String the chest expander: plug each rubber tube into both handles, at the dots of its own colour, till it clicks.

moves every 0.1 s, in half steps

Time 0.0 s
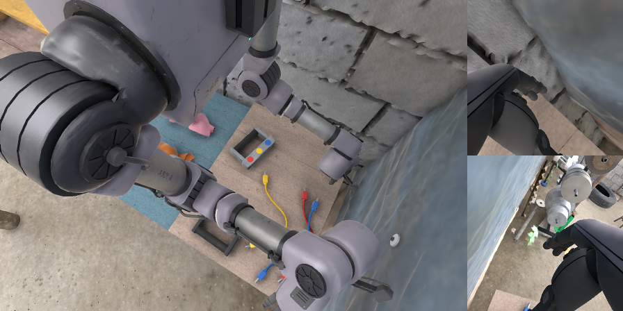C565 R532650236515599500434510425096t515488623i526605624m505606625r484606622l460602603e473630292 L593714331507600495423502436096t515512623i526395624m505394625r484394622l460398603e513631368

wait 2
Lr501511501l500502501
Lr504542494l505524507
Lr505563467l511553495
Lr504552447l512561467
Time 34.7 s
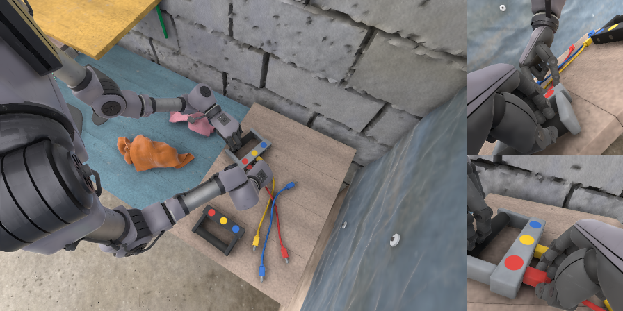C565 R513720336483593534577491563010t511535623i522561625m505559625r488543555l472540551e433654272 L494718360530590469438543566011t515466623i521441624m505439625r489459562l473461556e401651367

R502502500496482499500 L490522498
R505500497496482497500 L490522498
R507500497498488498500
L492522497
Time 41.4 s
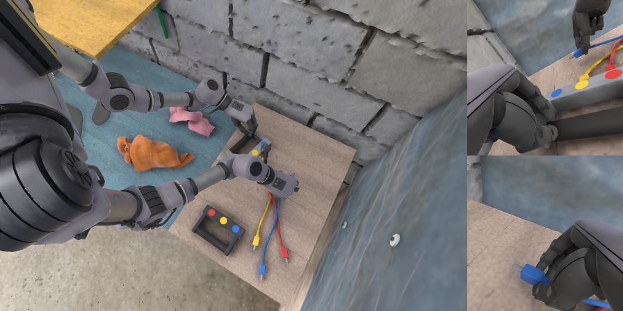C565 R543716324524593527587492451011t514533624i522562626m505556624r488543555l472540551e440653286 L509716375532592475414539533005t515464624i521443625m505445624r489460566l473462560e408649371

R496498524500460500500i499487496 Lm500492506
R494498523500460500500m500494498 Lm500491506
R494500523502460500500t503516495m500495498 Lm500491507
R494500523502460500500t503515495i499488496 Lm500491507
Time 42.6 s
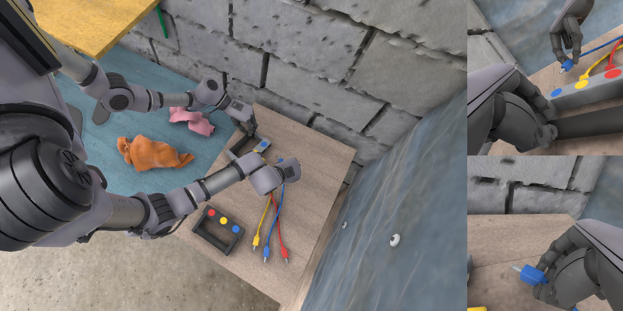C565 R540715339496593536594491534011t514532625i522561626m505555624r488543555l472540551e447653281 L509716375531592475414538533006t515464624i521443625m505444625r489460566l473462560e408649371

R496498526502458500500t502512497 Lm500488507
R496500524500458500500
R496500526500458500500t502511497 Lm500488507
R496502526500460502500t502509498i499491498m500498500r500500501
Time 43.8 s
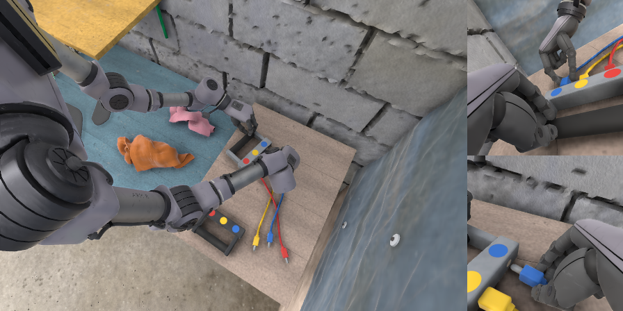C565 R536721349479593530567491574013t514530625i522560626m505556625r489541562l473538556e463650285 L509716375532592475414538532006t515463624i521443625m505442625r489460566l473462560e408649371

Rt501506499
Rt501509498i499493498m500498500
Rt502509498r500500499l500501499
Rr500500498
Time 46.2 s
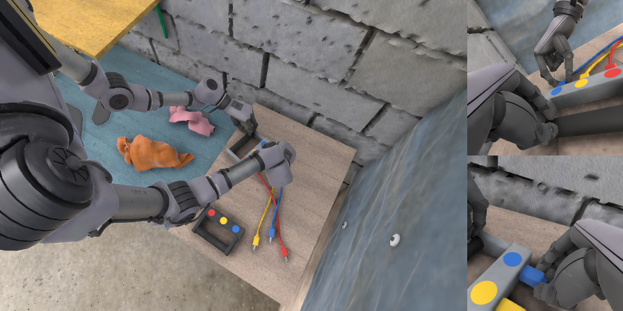C565 R533720354478593530564491576010t512533624i522560627m505556626r488543556l472540551e461650287 L508716376531592476413538532007t516463624i521443625m505439626r489460566l473462560e407649371

L495524495m500487507
hold
Lm500489506
Lm500490506
Rt506535484m500485491 Lm500491505
R503500494
Lm500492505
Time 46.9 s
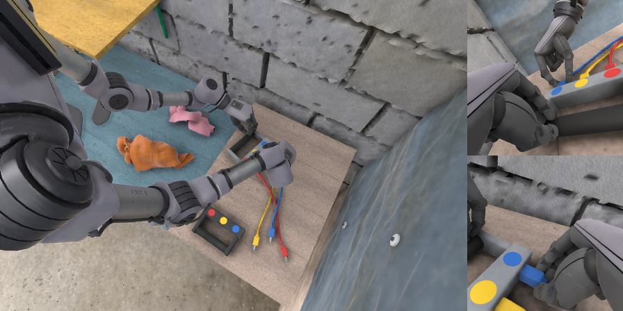C565 R533720354478593530564491576010t512533624i522560627m505556626r488543556l472540551e462649287 L508716376531592476413538532008t516464624i521443625m505439627r489460566l473462560e407649371

Lm500493505
R503498494
Lm500494504
Rt503525490i499484494m500489494 Lt499502500i500498500m500492504
R501500496t501508498i500495499m500497499 L495520493t499506500i501494500m500489503
R501496496t500499500i500501500m500501500 L495514493
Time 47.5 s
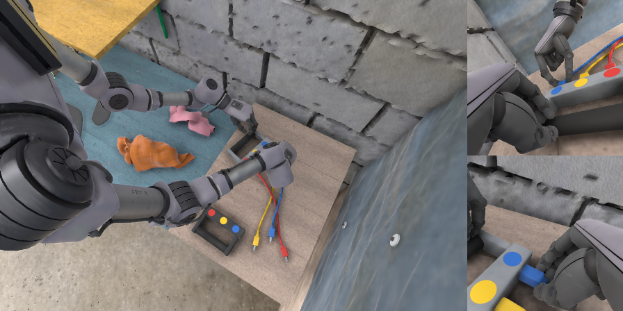C565 R533720354478593530564491576012t512532624i522561627m505557626r488543556l472540551e462649287 L508716376531592476413538532014t515467624i522439625m505437627r489460566l473462560e407649371

R501484494 L495504493m500490503
R503468494t500499500m500501500 L497490491i500499500
R508446491498502498500i500501500m500502500 L499468494m500495501
R509438483497506495500t501499500i500502500m500504500r500499501l500499501 L502448500500500502500m500505497
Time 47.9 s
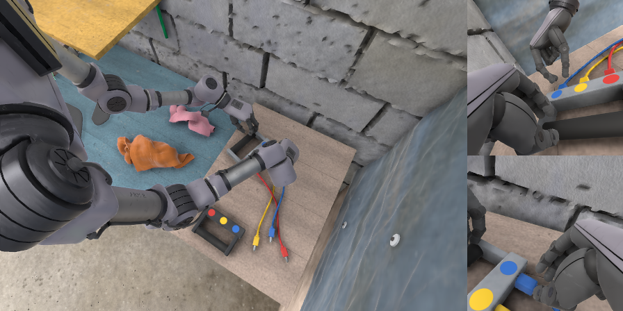C565 R534714352478593529564491576014t512531624i522562627m505558626r488543556l472540551e460650286 L508714375529592476413536532022t515469624i522437625m505428630r489460566l473462560e406650370

R506450475491514490500t502497500i500504499m500506500r500499505l500499504 L505444509497492504500m500508496
R504474466489522484500t502494500i501506499m500509500r500499505l501497505 L508454515493482507500t501502500i500498500m500505497
R500490462487528480500t502491500i501508499m500510500r500499505l501498506 L514472523490472510500t501505500i501495500m500498498
R499500459488528478500t502490500i501510500m500511500r500499505l500499505 L518490527490468512500t500508500i501491500m500493499
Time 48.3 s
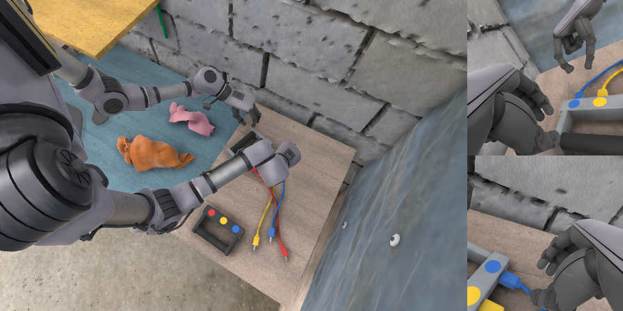C565 R536707345494597524575488565030t514524625i522569626m505569626r489541562l473537557e450652283 L510704378527593475407532518024t515472624i522434625m505433625r489460566l473462560e403651369

R499504455488530476500t501493500i501507500r500499505 L521498530488464512500t500509500i501491500m500492500
R498504453488528474500t501497500 L519502532488464510500t500506500
R494504450489528472500l500500501 L519506532488464512500
R489504447489526470500 L517510529488464512500
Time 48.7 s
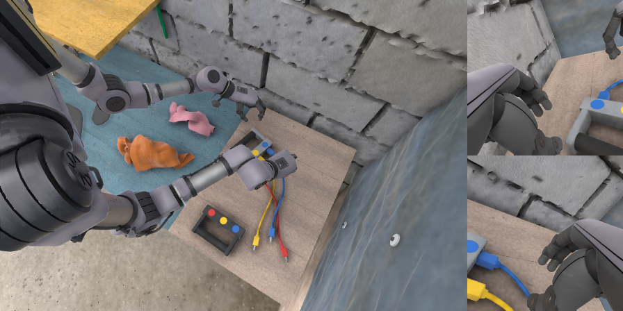C565 R536707335516598515583479551040t515519625i523575626m505574626r489540566l473538559e438653282 L514705384526593473403524491038t515479624i523426625m505427625r489460566l473462560e405650370

R485502443494522466500 L519510530490462512500
R477500441500514464500 L519512532490462512500
R461496453510500465500 L519514530488464512500
R446492471517488470500 L518516527488468512500
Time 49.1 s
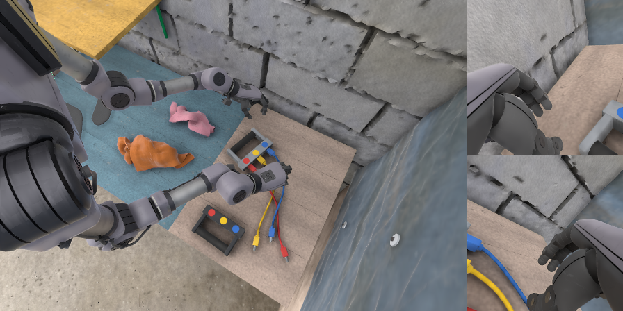C565 R531706324539591516579458545040t515519625i523575626m505574626r489540566l473538559e425653275 L518707391524593472407514465038t515480624i523426625m505427625r489460566l473462560e408649372

R438490481521480473500 L514512523492472509500
R435488491522476475500 L508510514495482505500
R430486496524472480500
R425488501521470483500 L502502502500498502500
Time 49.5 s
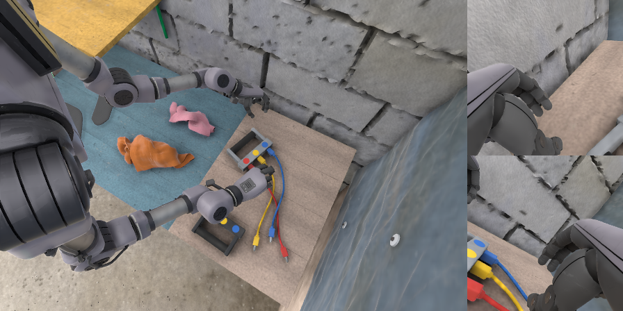C565 R518702324549580536563440549040t515519625i523575626m505574626r489540566l473538559e414650264 L519709393524593471411509455039t515480624i523426625m505426625r489460566l473462560e411648374

R421486509519466485500
R418490517513464486500
R421496523505460493500
R424502530498458498500
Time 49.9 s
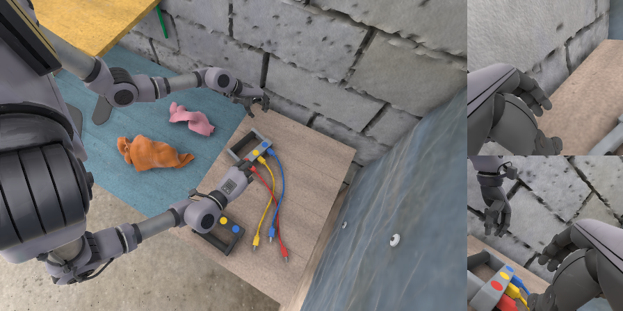C565 R501700328544573552544432559040t515519625i523575626m505574626r489540566l473538559e408647258 L519709393524593472411509455039t515480624i523426625m505426625r489460566l473462560e411647374

R429508535494458501500
R431514537491460503500
R435516538489460504500
R434518540487460504500
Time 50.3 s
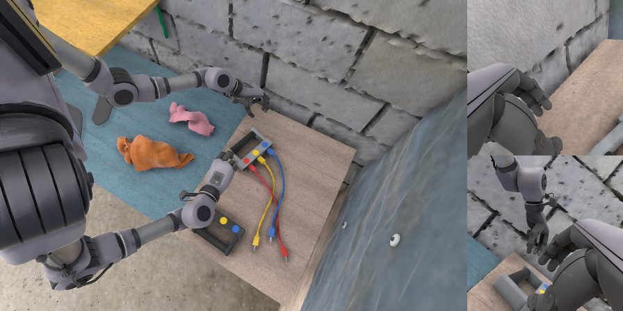C565 R487702336527578557526437573040t515519625i523575626m505574626r489540566l473538559e408647255 L519709393524593472411509455039t515480624i523426625m505426625r489460566l473462560e411647374

R439516538485462506500
R436516540485462506500
R438516540485462508500
R440516543483462507500
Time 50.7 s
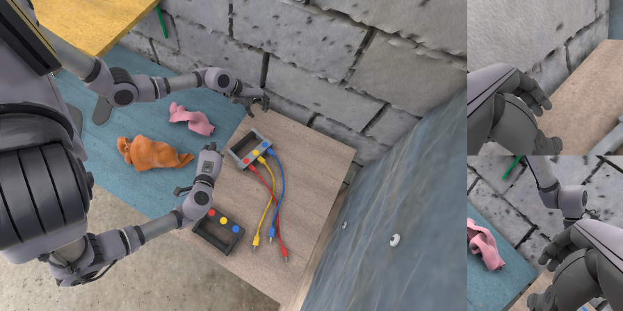C565 R473706344510585552508447584040t515519625i523575626m505574626r489540566l473538559e410648257 L519709393524593472411509455039t515480624i523426625m505426625r489460566l473462560e411647374

R442516543483464507500
R447514538483466507500
R458510529487474506500
R472506520491482505500
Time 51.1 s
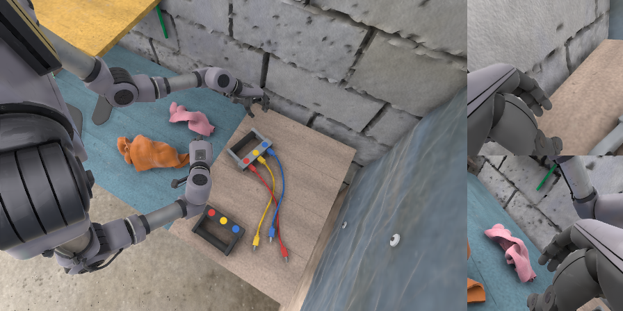C565 R463709351497590543492457590040t515519625i523575626m505574626r489540566l473538559e412649262 L519709393524593472411509455039t515480624i523426625m505426625r489460566l473462560e411647374

R486502510495490503500
hold
R502500500
hold
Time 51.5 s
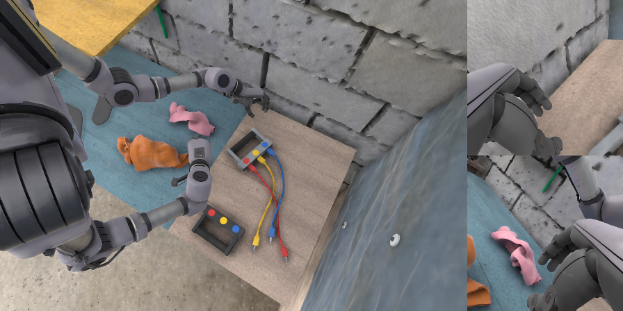C565 R462709351495591542490458590040t515519625i523575626m505574626r489540566l473538559e412649264 L519709393524593472411509455039t515480624i523426625m505426625r489460566l473462560e411647374

hold
hold
R500500502
R499500504
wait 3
B500500499
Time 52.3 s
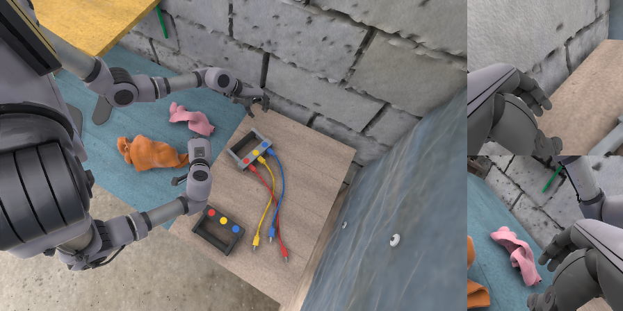C565 R461709352495591542490458590040t515519625i523575626m505574626r489540566l473538559e412649264 L519709393524593472411509455039t515480624i523426625m505426625r489460566l473462560e411647374

B499498493
B498496481
B496493468
B495491456
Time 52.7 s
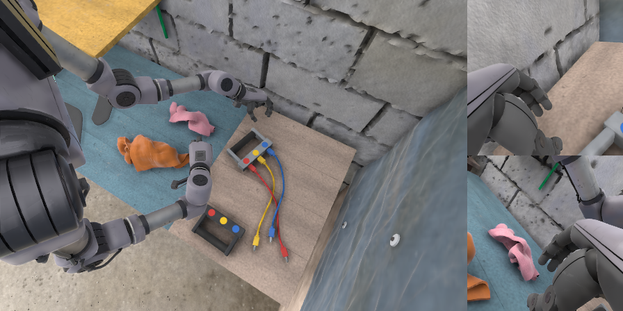C565 R463709348497591542494458590040t515519625i523575626m505574626r489540566l473538559e410649262 L523709386522593471409509459039t515480624i523426625m505426625r489460566l473462560e414647372

B493488445
B492486435
B491485427
B490484421
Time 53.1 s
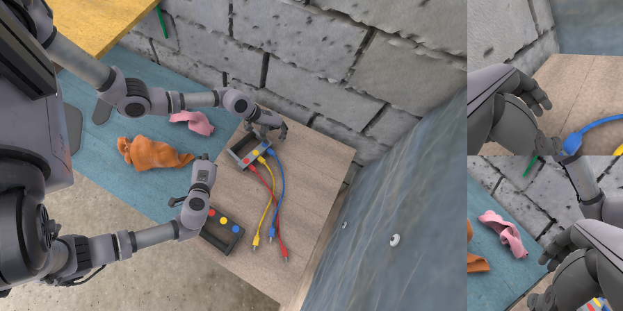C565 R469709330504591542510458590040t515519625i523575626m505574626r489540566l473538559e401649255 L534709357517593467403509475039t515480624i523426625m505426625r489460566l473462560e425647363

B489483418
B489482417
B490483418
B490484423
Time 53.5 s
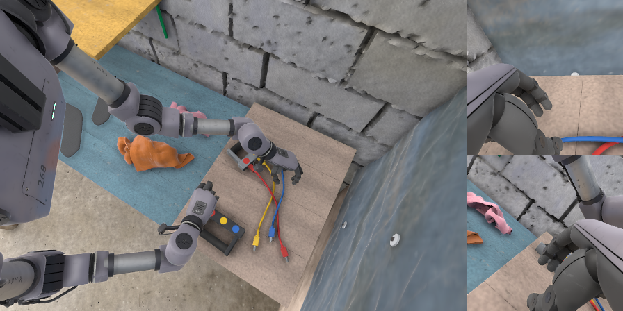C565 R471709305513591540530458585040t515519625i523575626m505574626r489540566l473538559e388649248 L541709317509593464400509498039t515480624i523426625m505426625r489460566l473462560e435647348

B491485427
B492486434
B493488444
B494491456
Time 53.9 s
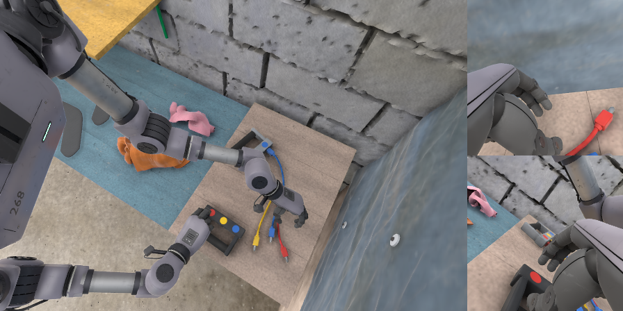C565 R468709286521591537546458578040t515519625i523575626m505574626r489540566l473538559e376649245 L539709284502593463402509517039t515480624i523426625m505426625r489460566l473462560e441647334

L499500504 B496494469
B498496482
hold
hold
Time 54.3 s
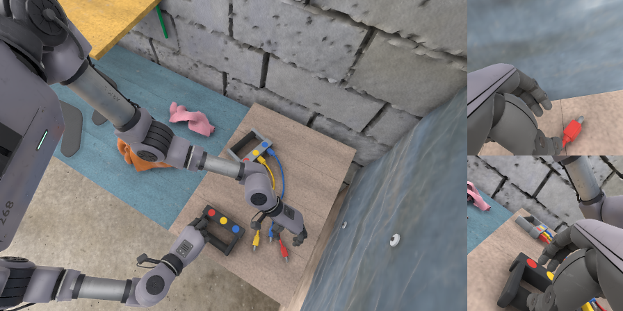C565 R466709280523591535551458575040t515519625i523575626m505574626r489540566l473538559e372649245 L537709273500593463403509523039t515480624i523426625m505426625r489460566l473462560e442647329

hold
hold
hold
R500510500 L499512496
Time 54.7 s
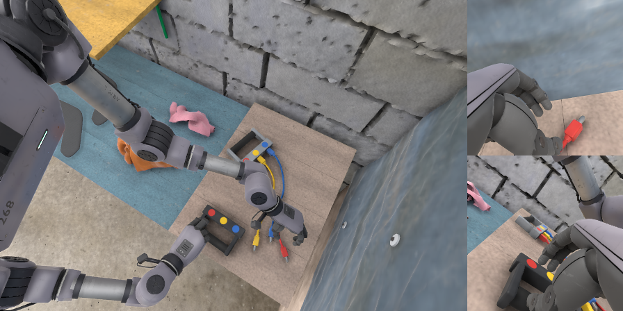C565 R466709280523591535550458575040t515519625i523575626m505574626r489540566l473538559e372649245 L537709274500593463403509523039t515480624i523426625m505426625r489460566l473462560e442647329

R500522500t500503500i500497500m500497500 L499526494500498500500
R500540500t500506500i499493500m500494500 L496540487
R498550498t500509500i499490500m500491500 L497548483500498500500
R498546498t500511500m500490500 L495546479
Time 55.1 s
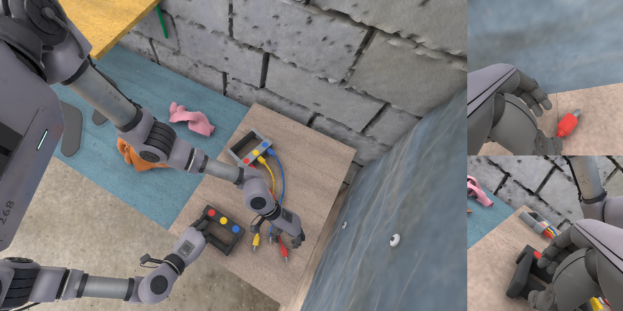C565 R466716280523591536550458575029t515524625i522569626m505569626r489540566l473538559e375650244 L536716271500593463403509522039t515480624i523426625m505426625r489460566l473462560e445646328

R498532498t500505500i499493500m500494500 L496540477t500498500i500501500m500502500
R500518500t500504500i500495500m500495500 L495528483t500494500i500505500m500505500
R500510500498500500500t500505498i500494498m500495498 L497516491t500491500i499508500m500509500
Rt500506498r500500498l500500499 Lt500489500i499510500m500511500
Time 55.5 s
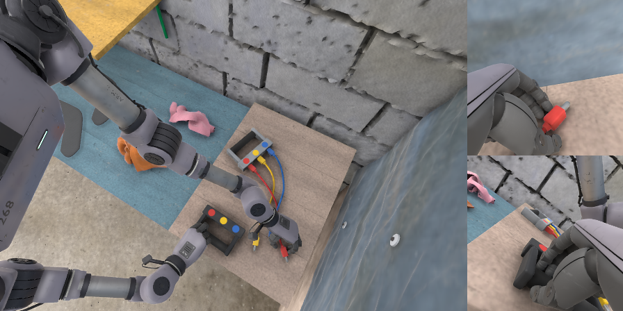C565 R466719280524590536550457575021t515529625i522565626m505565626r489540566l473538559e376651244 L536722268500593463403509522030t515475624i523430625m505431625r489460566l473462560e449644325

Rt500508498m500495498r500500497l500500498 Lt500489500i499511500m500511500
Lt500496500i500505500m500506500
R498508500r500500498l500500498 Lt500500499i500501500m500501500
Rl500501498 Lt501487496i499507498m500503498r500500498l500500499
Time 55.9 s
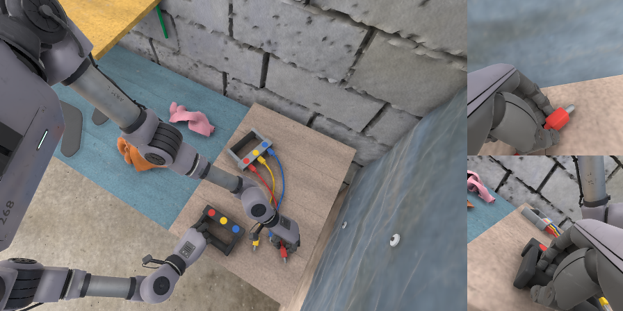C565 R466719280524590536550457575020t515529624i522565625m505565625r489540563l473538557e376651244 L536722268501593463403509522017t515470625i522436626m505440625r489460566l473462560e449643325

Rr500500499 Lt503476490i499513495m500508495r500500497l500500497
Ri499494499 L496504499t504468486i499518493m500513493
Li498519492m500510495r500500497
Lt504474489i499517494m500511495r500500497l500500498
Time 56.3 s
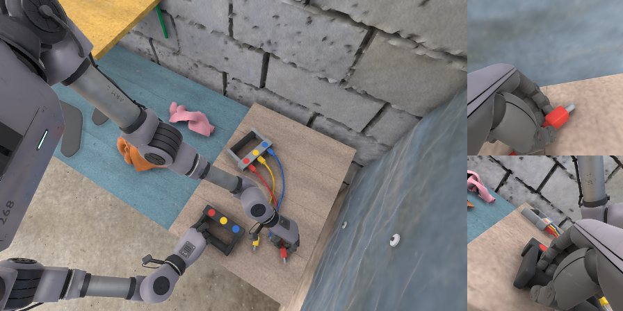C565 R466719280524590536550457575020t515529624i522565626m505565625r489540562l473539556e376651244 L536722268500593463403509522011t514464623i522436625m505442624r489460564l473462557e449644325

Lt505471487i499518493m500513494l500500498
Li498519494r500500497l500500498
Ll500500498
L498500500t505473488i499518494m500512494r500499497l500499498
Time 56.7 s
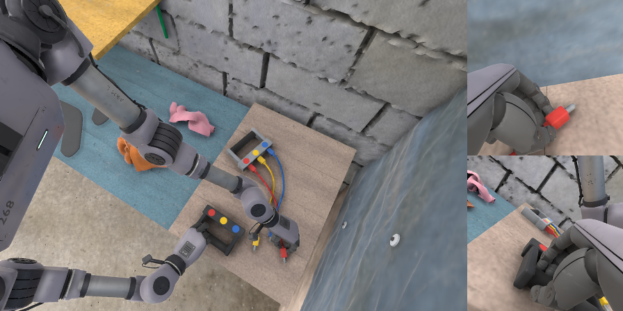C565 R466719280524590536550457575020t515529624i522565626m505565625r489540562l473539556e376651244 L536722268500593463403509522010t513464623i522436626m505442624r489460560l473462555e449644325

R500504500 L498492498t505474489m500512495r500499497l500499498
R501500504 L498480498t504475490i499517494m500511495l500499498
R508498515 L500460500t504482494i499513496m500508497r500499498l500499498
R516498527 L495448507500502500500t503485495i499512496m500507497
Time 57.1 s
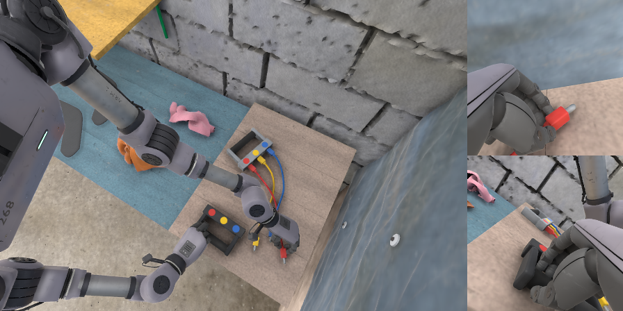C565 R466719280524591535550458575020t515529625i522564626m505564625r489540562l473539556e376651245 L536720268500593463403509522010t513464623i522436626m505442625r488459557l473461552e446645326

R517502529 L481456527500508500500t503486496i499511497r500498499l500499499
R512508522 L464472547500516500500t503485495i499512496l500499499
R504516513t501509497m500498499r500501499 L447488564500524500500t504483495
R501524506 L437496574500528500500t504482494i499513496
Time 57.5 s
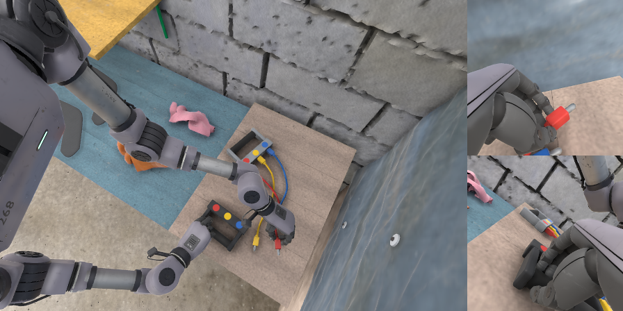C565 R470719285524590535550457575020t515528624i522564626m505563625r489541562l473539556e379651248 L529712275497593464405509531009t513465624i522436626m505445624r488457556l472460551e436650331

R499526504 L431500582500530500500t503483494
R499528504t500509498i499493498m500495499 L433500584498530502500t503484495
Rt500510498m500494499 L433500584498530502500t503485495i499512497m500504498
Rt500511498i499491498m500493499 L433500584500530500500t503486495
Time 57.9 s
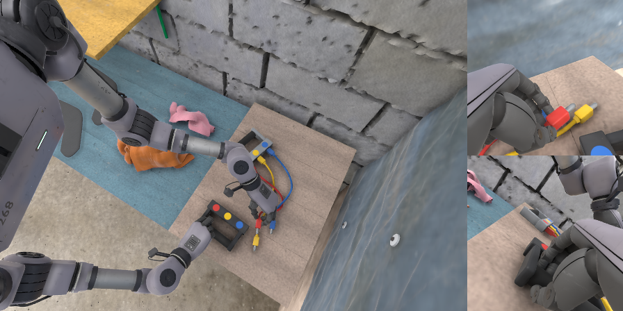C565 R470721285524590536550457575022t516529624i522566626m505566625r488541561l473539556e380651248 L515711292489593465414509550009t513465624i522436626m505445624r488457556l472460551e426653345

Rt501513497i499490497m500491498l500500499 L432500580500530500500
Rt501514497r500500499 L432500580500530502500t503487496i499511497m500503499
Rt501515496i499488497m500490497 L431500584500530502500t503488496
L436500578500528502500t503488497
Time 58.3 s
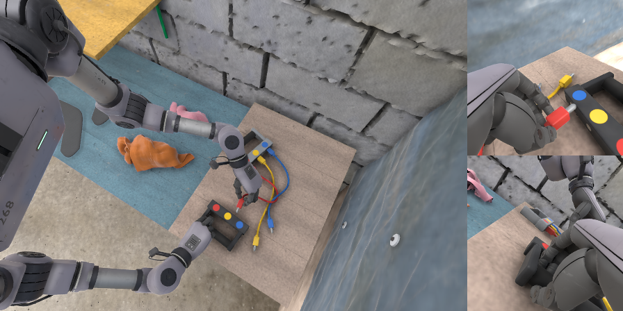C565 R470721285524590536550457575022t516529624i522567626m505566625r488541561l473539555e380651248 L503711306483593467424509565010t513465624i522436626m505445624r488457556l472460551e418652360

Rt501517495i499487497m500489497r500500499l500500499 L442510565500524502500t503489497i499510497m500503499
L454522545498520500500
Rt501519494i499486496m500488496 L470536519t502491498i499509498m500501500
R495518503t501520494r500500499 L483540503500504500500t502493498i499508498r500500501l500500501
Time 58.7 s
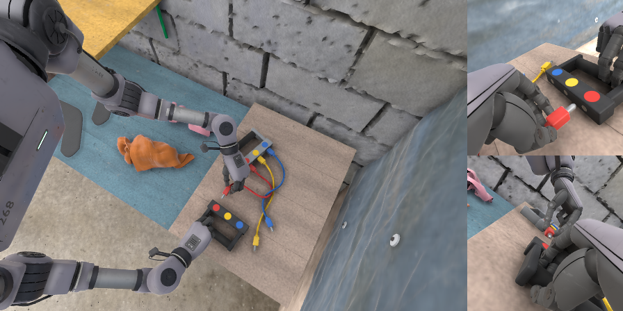C565 R470721285524590536550457575022t515529624i522567626m505566625r488541560l473539554e380651248 L491715319478593470436510576010t513466624i522436626m505445624r488457556l472460551e415651367

Rt502521493i499485496m500487496l500501499 L493532493r500501502
Rt502522493 L497522495t502494499i499507498m500500499l500501502
Rt502523492i499484495m500486495r500501499 L498512500r500501503l500501502
Rt502524492i499483495m500485495 Lt502494499l500501502
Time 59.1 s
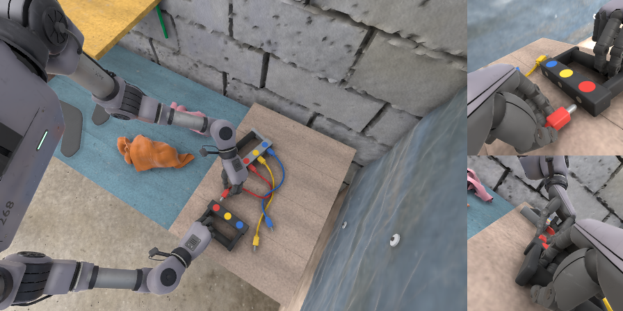C565 R470721285524590536550457575022t516529623i522567626m505566625r488541559l472539553e380651248 L490720317478593470436510577011t513466625i522437626m505445624r488458557l472460552e415651364

Rt502525491l500500499 Lr500501502l500501502
Rt502526491i499482495m500484495r500500499
Rt503527490 Lt502495499m500500501r500501501
Rt503528489i498481494m500483494r500500499 Li500506499r500500501l500500501
